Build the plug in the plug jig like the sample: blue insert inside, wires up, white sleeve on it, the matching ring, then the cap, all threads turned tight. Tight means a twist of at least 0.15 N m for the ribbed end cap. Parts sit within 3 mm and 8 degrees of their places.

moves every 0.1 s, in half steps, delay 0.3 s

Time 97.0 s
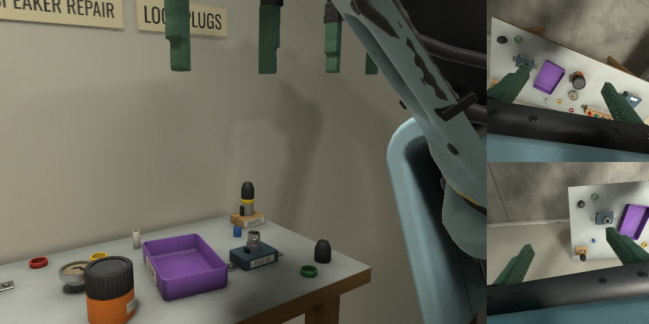C511 R542494418499600500426500432110e606471447 L491497358501600499427500431110e489461283

hold
B500499495
B501497483
B501494467
B501492453
B501490441
B502489435
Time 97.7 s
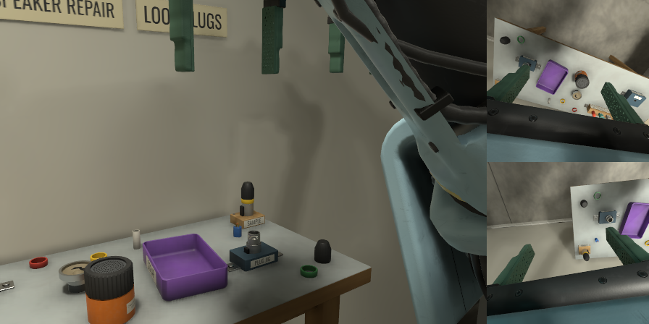C511 R546494420500600501424500435110e609471448 L493497363501600500425500434110e488461286

B502488433
B502488436
B501490442
B501492453
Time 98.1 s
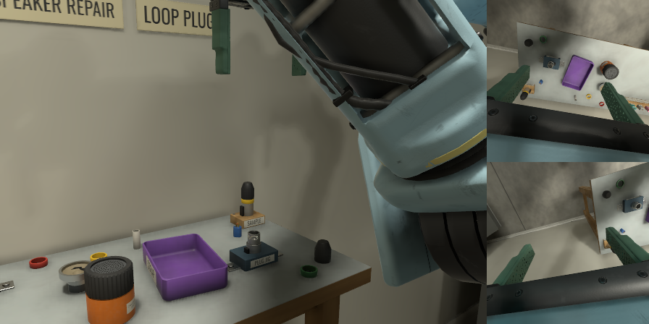C511 R567494433499600500413500450110e632471449 L504497386500600499414500449110e486461310

B501494467
B501497483
hold
hold
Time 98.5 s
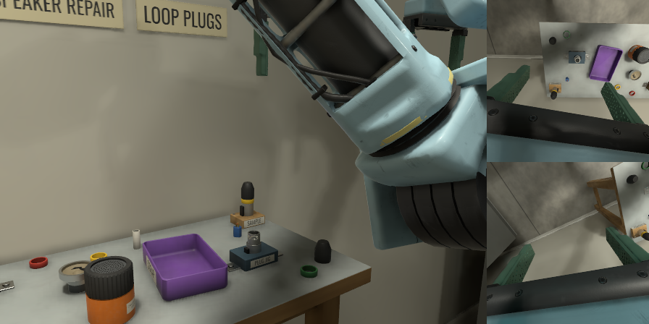C511 R587494441499600500406500465110e656471445 L518497405500600499407500464110e487461335

hold
hold
hold
hold
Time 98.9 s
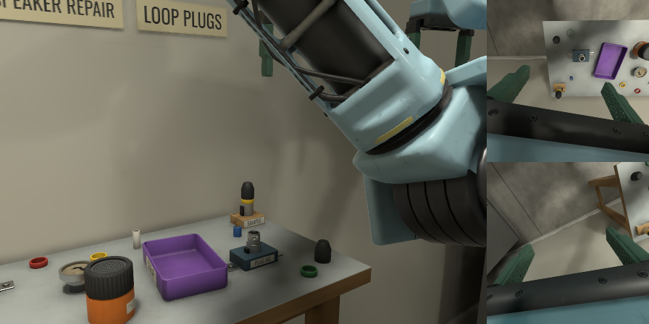C511 R589494442500600501406500466110e659471444 L519497407500600499406500465110e488461339

hold
L490524513500502500460
L478550526500504500460
L468568537500508500460
L464578543500512500460
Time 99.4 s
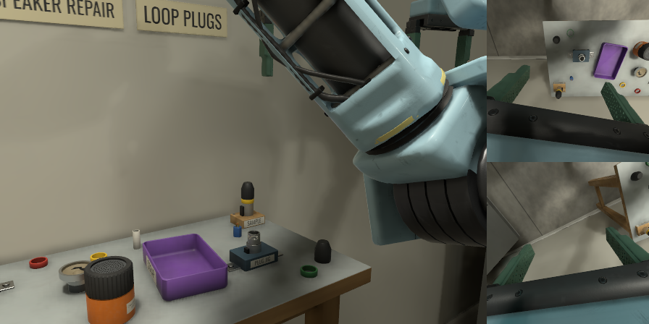C511 R589494442500600501406500466110e659471444 L519497407500600499406500465110e488461339

L463584546500512500460
L463584546500512500470
L464584545502514499500
L464582543503514501500
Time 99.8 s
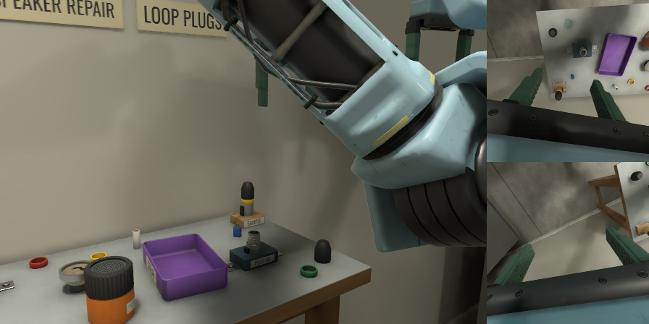C511 R589494442500600501406500466110e659471444 L513511415500600499404500471066e484465344

L464584543503514501500
L464584545500514500500
L466584542500514500500
L467584542503512501500
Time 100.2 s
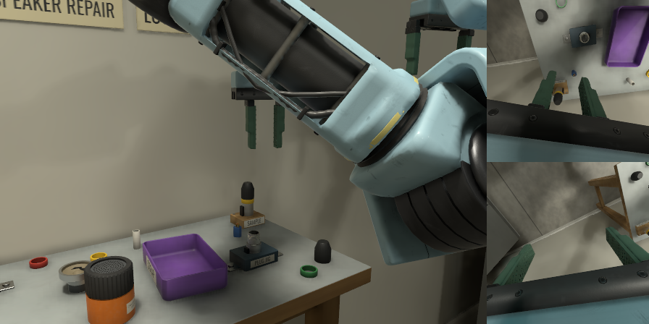C511 R589494442500600501406500466110e659471444 L505530424500600499402500481036e480472351

L468582539503512501500
L472576533500512500500e490542534
L479562524500510500500e493534525
L488544513502506499500
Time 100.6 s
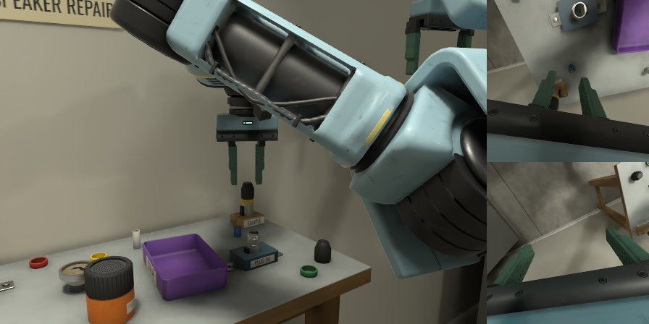C511 R589494442500600501406500466110e659471444 L497549434500600500400500491036e477480360

L496522506
hold
hold
hold
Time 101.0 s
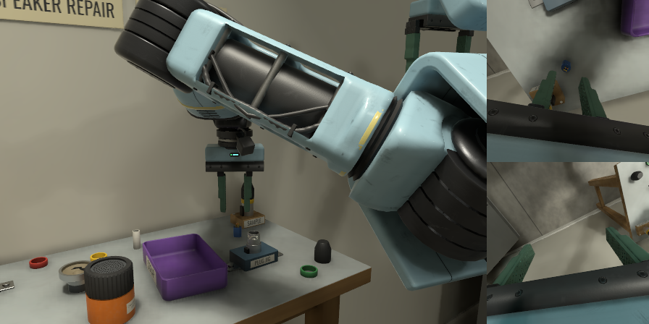C511 R589494442500600501406500466110e659471444 L492563439500600500400500499036e476487366

L506516493
L510532487
L506536489
L502530495
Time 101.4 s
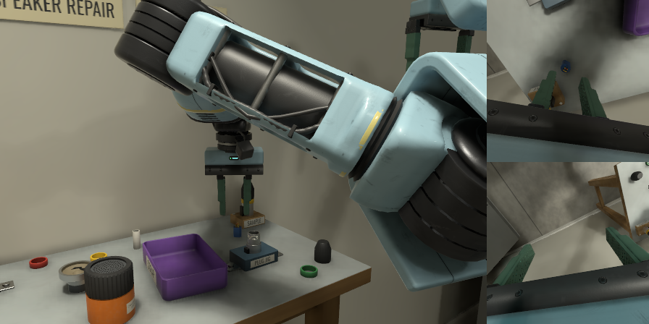C511 R589494442500600501406500466110e659471444 L492564439500600500400500499036e476487366

L502518499
L500506500
hold
hold
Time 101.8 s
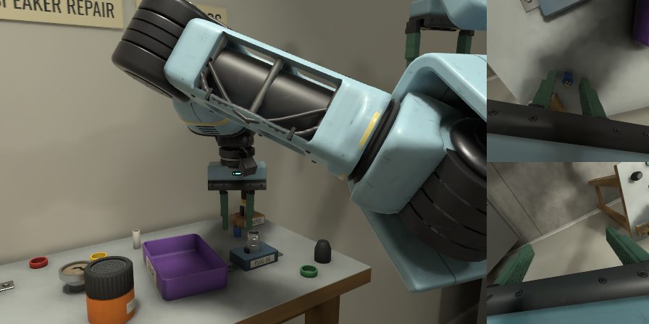C511 R589494442500600501406500466110e659471444 L494571437500600500400500499036e475489366

L500500500500500500464
hold
hold
hold
hold
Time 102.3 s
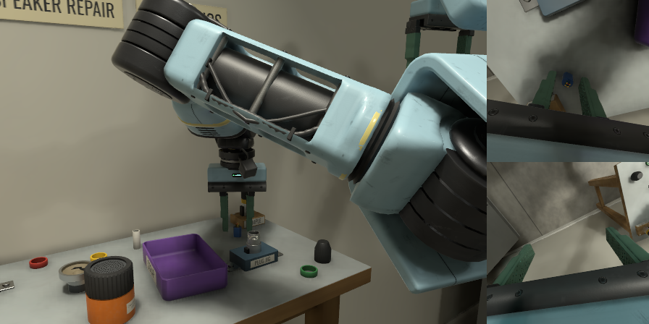C511 R589494442500600501406500466110e659471444 L494572437500600500400500499029e475489366

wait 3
L502478490500510500500
L506458478500520500500
L510452468501528502500
L513458462499532503500
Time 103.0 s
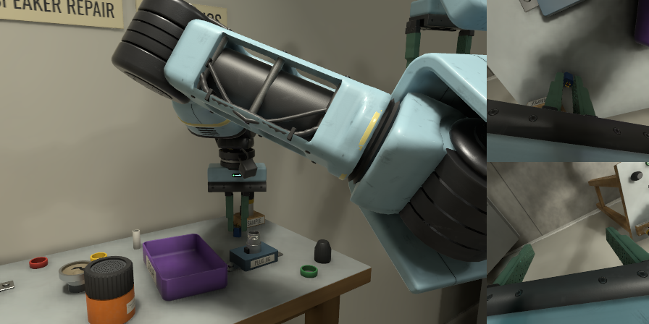C511 R589494442500600501406500466110e659471444 L494572437500600500400500499015e475489366

L511462459498534501500
L512464456499536498500
L513466453500536500500
L514468451498536501500
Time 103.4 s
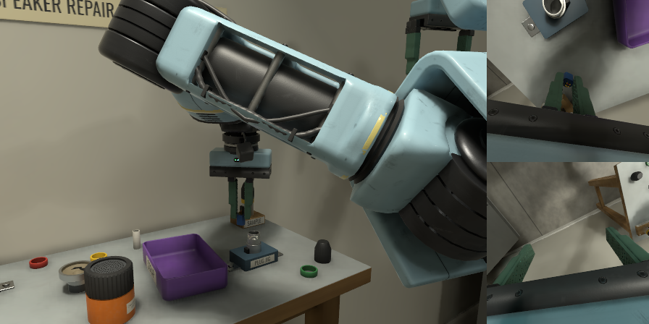C511 R589494442500600501406500466110e659471444 L496562431499600500402499519015e473486359

L516470450498534501500
L514476451500534500500
L512492456500532500500
L510506466498526501500
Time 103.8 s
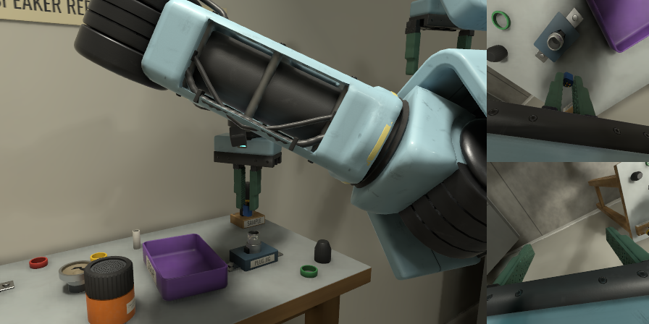C511 R589494442500600501406500466110e659471444 L499554420500600500411500545015e471486349

L506508482498514501500
hold
hold
L497514497499496498500
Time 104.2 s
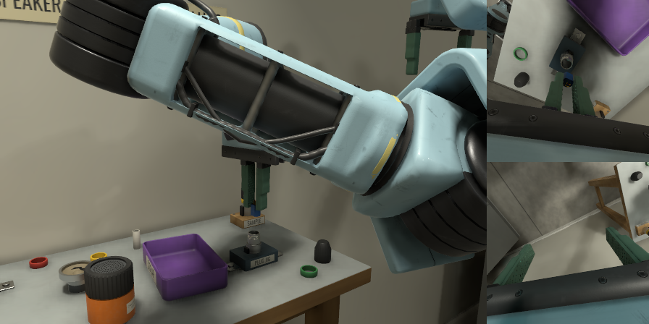C511 R589494442500600501406500466110e659471444 L502552411500600500424500565015e469488341

L496528495500492500500
L496530495500492500500
L496526495502494499500
L497520499
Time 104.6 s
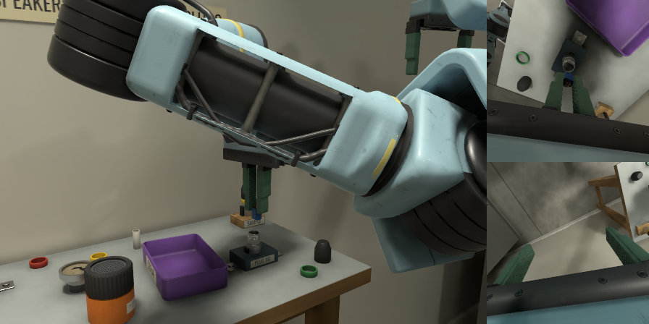C511 R589494442500600501406500466110e659471444 L502553410500600500424500565015e469489340

L500514504500498500500
L502514504e497508508
L500518500
L499514498
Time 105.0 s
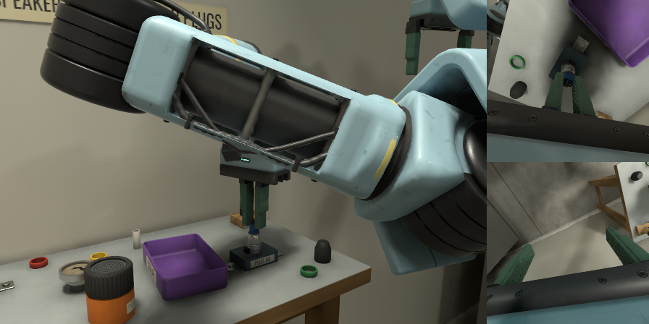C511 R589494442500600501406500466110e659471444 L501559409500600500421500562015e468491340

hold
L500506500
hold
L500506500500500500519
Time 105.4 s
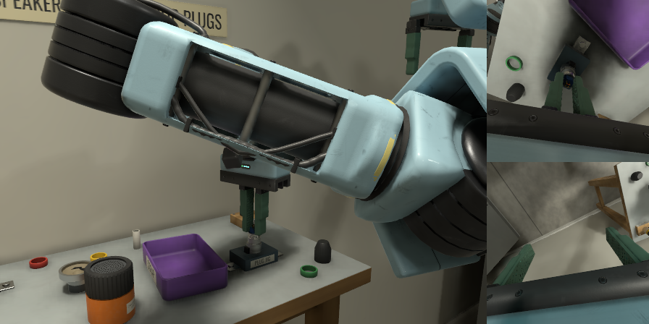C511 R589494442500600501406500466110e659471444 L501562409500600500421500562016e467492341

hold
hold
hold
hold
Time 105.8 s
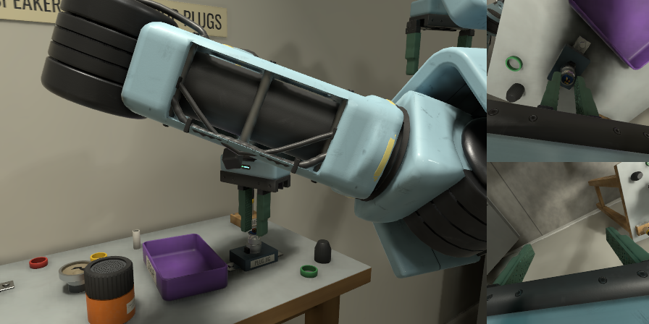C511 R589494442500600501406500466110e659471444 L501562409500600500421500562029e467492341

hold
L496472502500492500500
L486446503502484499500
L459448510502472499500
L428464519503458497500
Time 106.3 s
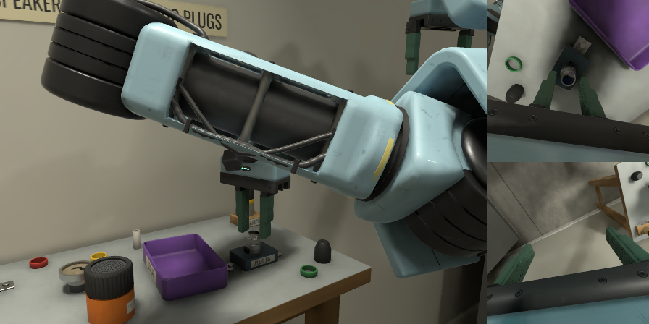C511 R589494442500600501406500466110e659471444 L501562409500600500421500561035e467493341

L412480523503452497500
L409492525504452498500
L409500525504454500500
L409506525504454500500
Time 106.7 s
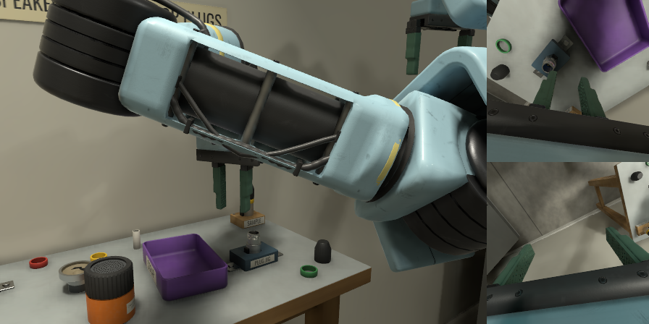C511 R589494442500600501406500466110e659471444 L489552412501600502408500539035e467492337

L409512525504452500500
L409516525504452500500
L412522523503454501500
L420526522503458501500
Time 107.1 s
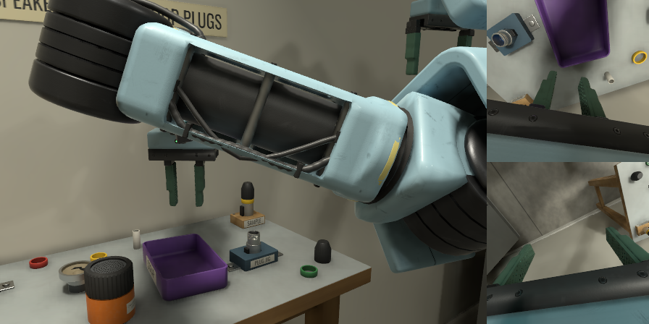C511 R589494442500600501406500466110e659471444 L469552417501600505400500503035e467493337

L441528515503466501500
L465528510503476501500e496514512
L483516507503488501500
hold
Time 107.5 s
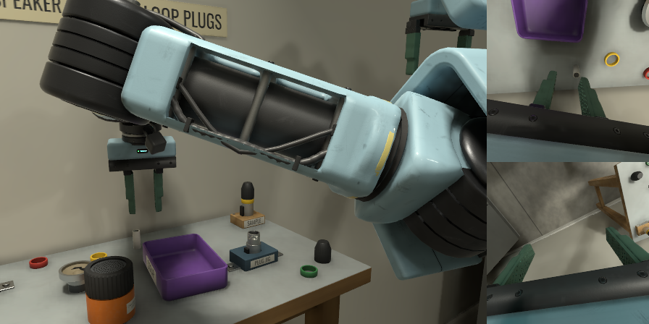C511 R589494442500600501406500466110e659471444 L450557422498600507405500470035e467494342

L500500500
hold
L500502500
L500516500
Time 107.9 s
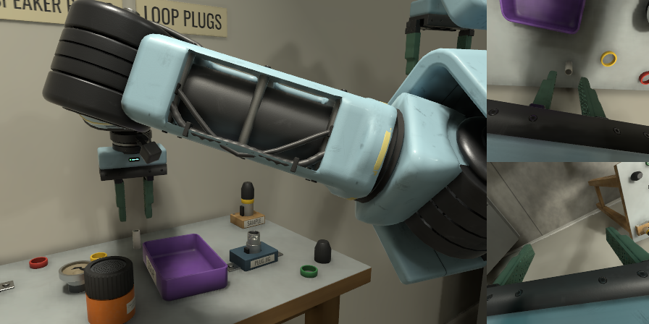C511 R589494442500600501406500466110e659471444 L447560423497600508407500462035e466496343

L500532500
L500536500
L500528500
L500516500
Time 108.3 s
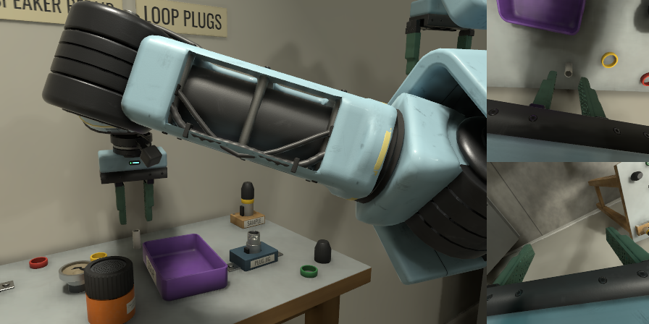C511 R589494442500600501406500466110e659471444 L447563423497600508407500462035e466496343

hold
hold
hold
L500500500500500500466
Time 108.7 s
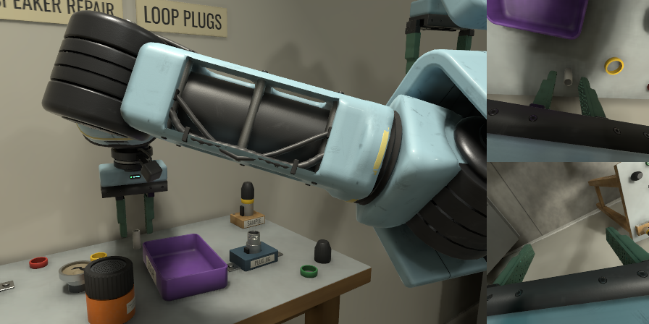C511 R589494442500600501406500466110e659471444 L447568423497600508407500463035e466498344

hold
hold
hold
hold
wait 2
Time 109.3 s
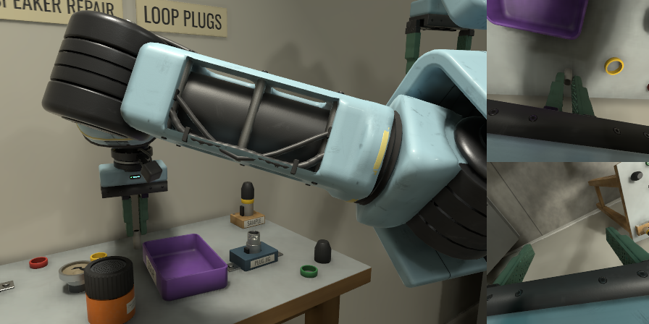C511 R589494442500600501406500466110e659471444 L447568423497600508407500463013e466498344

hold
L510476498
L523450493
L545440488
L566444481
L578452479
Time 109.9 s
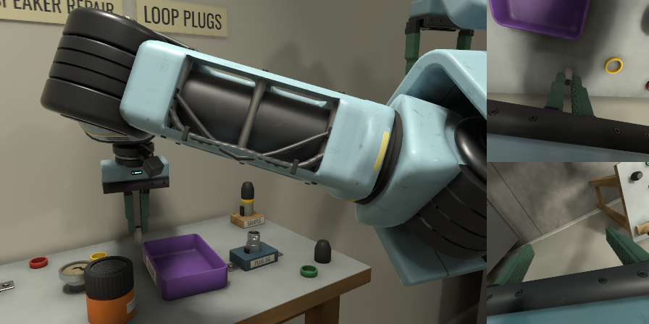C511 R589494442500600501406500466110e659471444 L449564423497600508407500463012e466497343

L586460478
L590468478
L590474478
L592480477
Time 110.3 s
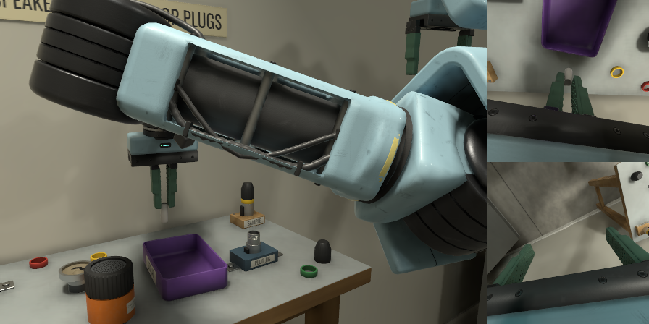C511 R589494442500600501406500466110e659471444 L463552419497600509407500462012e467493337

L592484477e506488498
L586492478
L578500479500500500500
L559510486
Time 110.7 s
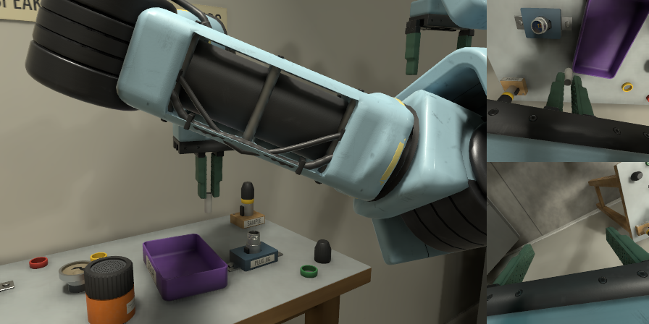C511 R589494442500600501406500466110e659471444 L484547414497600508407500462012e468490334

L539516490
L518512497
hold
hold
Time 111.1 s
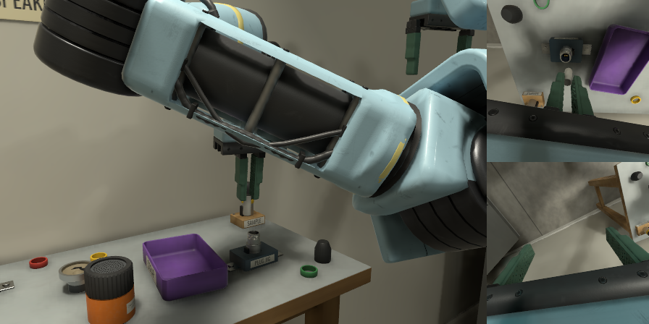C511 R589494442500600501406500466110e659471444 L499547410496600509407500462012e469487335

L500500500
L500502500
L499514498
L500524496
L503526497
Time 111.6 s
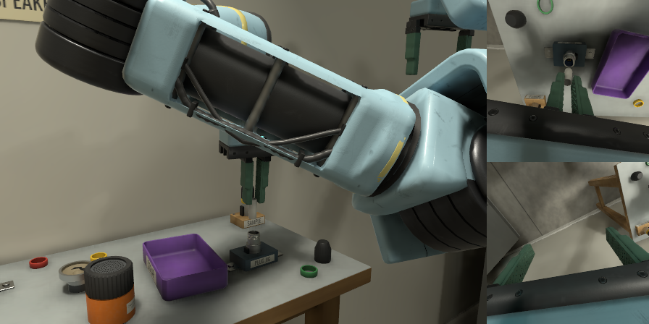C511 R589494442500600501406500466110e659471444 L500548410497600509407500462012e469487335

L503524497
L502520499
L500518500
L500520500
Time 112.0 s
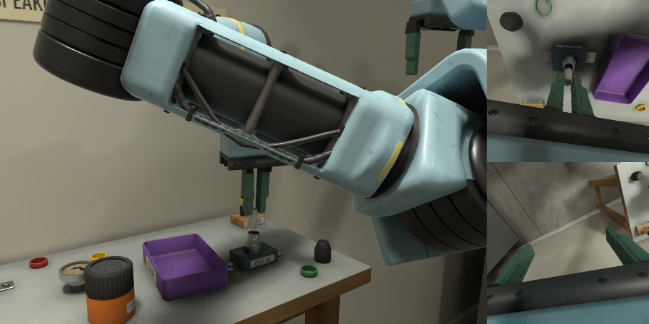C511 R589494442500600501406500466110e659471444 L501553409497600508407500462012e469488336

L500524500
L500522500
L500516500
L500508500
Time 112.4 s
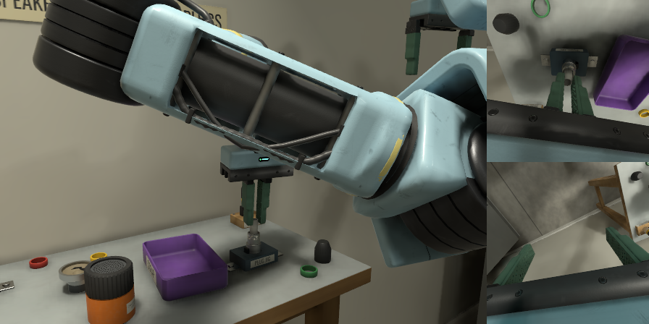C511 R589494442500600501406500466110e659471444 L501558409497600508407500462012e468489336

hold
hold
L500506500497500499534
hold
L500506500500500500500
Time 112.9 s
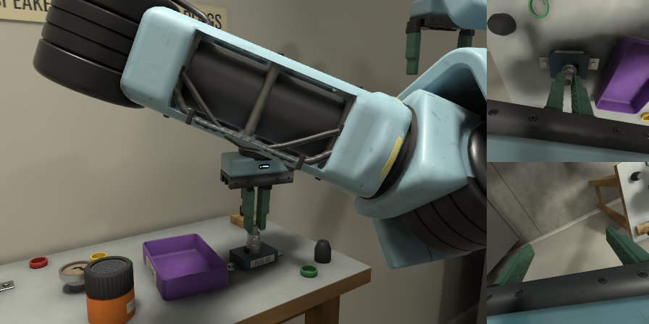C511 R589494442500600501406500466110e659471444 L501560409496600509407500462012e468490337

hold
hold
hold
hold
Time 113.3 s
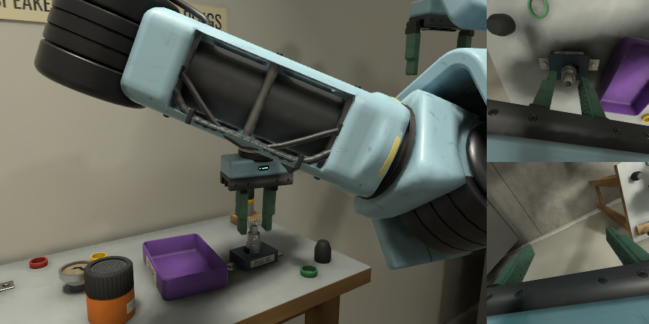C511 R589494442500600501406500466110e659471444 L501561409497600508407500462042e468490337

hold
L492476501
L480454499
L450460499497500499500e494514474
L418478501e489528474
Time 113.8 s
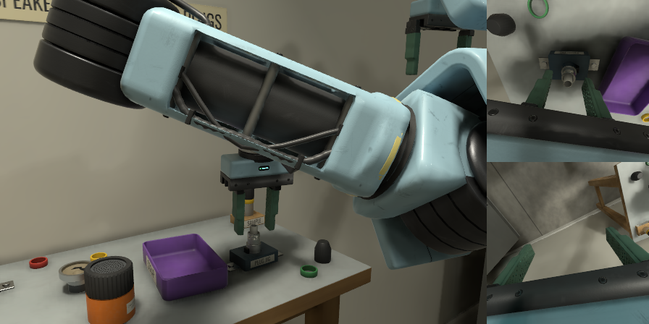C511 R589494442500600501406500466110e659471444 L501560409497600508407500462046e468490337

L404492503497500499500e490528476
L401498502496500500500e491526484
L401504502496500500500e494520492
L401508502497500499500
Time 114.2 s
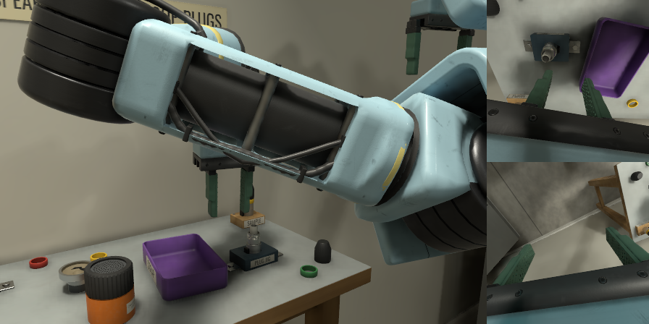C511 R589494442500600501406500466110e659471444 L487553409498600507407500462046e467493332

L401510502497500499500
L401514502496500500500
L404518503
L406522504498500501500
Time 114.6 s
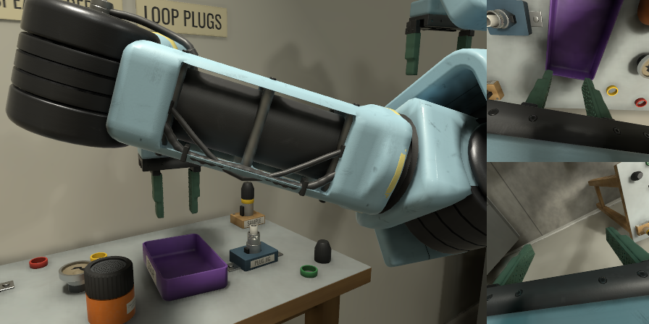C511 R589494442500600501406500466110e659471444 L465554409499600504407501462046e465497329

L413528504498500501500
L425534503498500501500
L449536502498500501500
L471532503498500501500
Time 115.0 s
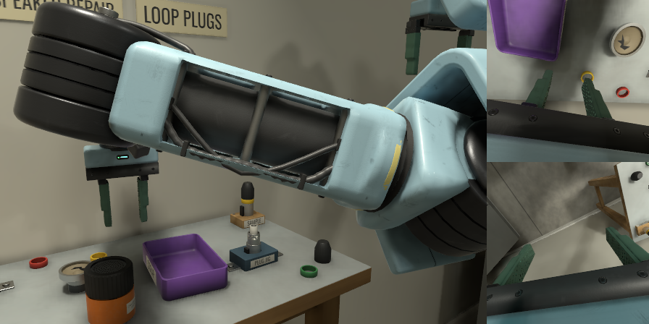C511 R589494442500600501406500466110e659471444 L444558410500600502407501463046e465498333

L487520501
hold
hold
hold
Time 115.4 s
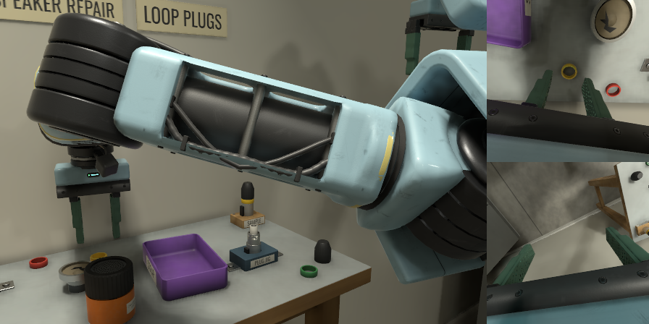C511 R589494442500600501406500466110e659471444 L434566410500600500407500463046e465499339

L499524503
L499546503
L498544501
L498528501
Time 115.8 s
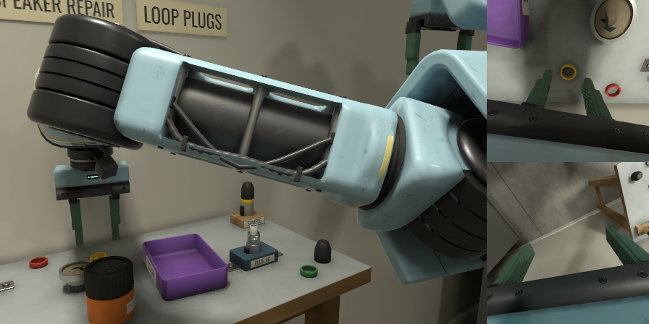C511 R589494442500600501406500466110e659471444 L434566410500600500407500463046e465500339

L500514500
hold
hold
hold
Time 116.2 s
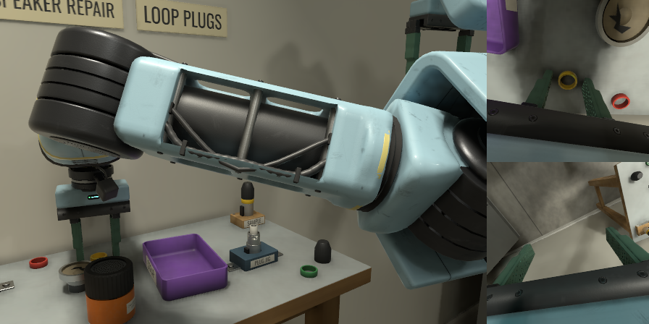C511 R589494442500600501406500466110e659471444 L434575410500600500407500463046e464502340

L500500500500500500460
L500500500500500500460
L500500500500500500461
hold
hold
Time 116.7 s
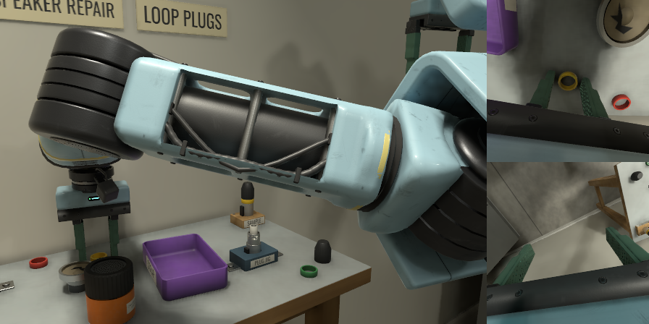C511 R589494442500600501406500466110e659471444 L434575410500600500407500463032e464502340

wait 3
L500472500
L506444500
L534436499
L566444499
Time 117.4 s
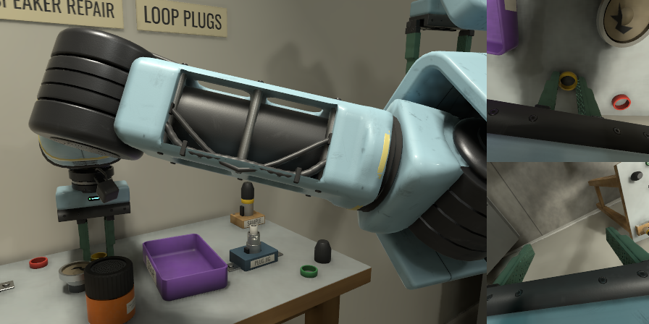C511 R589494442500600501406500466110e659471444 L434574410500600500407500463026e464502340

L585456497
L594468498e500498478
L597476499e500498485
L599480498
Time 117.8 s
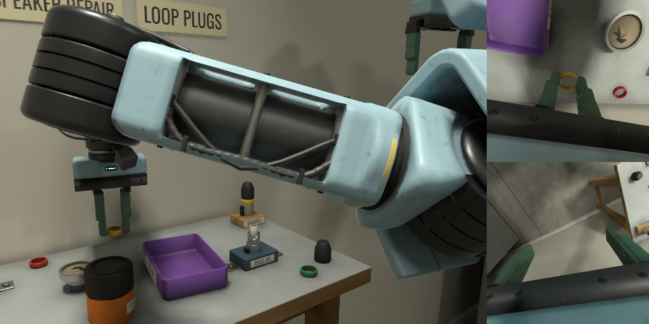C511 R589494442500600501406500466110e659471444 L444561410499600501407500463026e465498336

L601482499
L601484499
L601486499
L599490498
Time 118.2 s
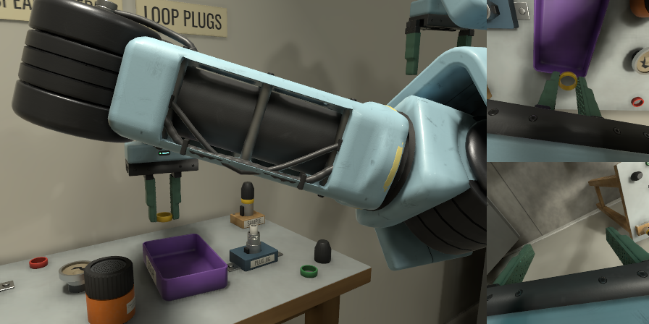C511 R589494442500600501406500466110e659471444 L465556410499600501407500463026e465497332

L592494499
L584500500
L565510501
L544516501
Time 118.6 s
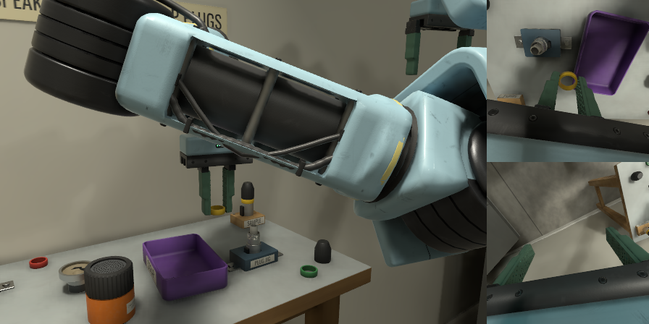C511 R589494442500600501406500466110e659471444 L488553410499600501407500463026e467491334

L522510500499500498500
hold
hold
hold
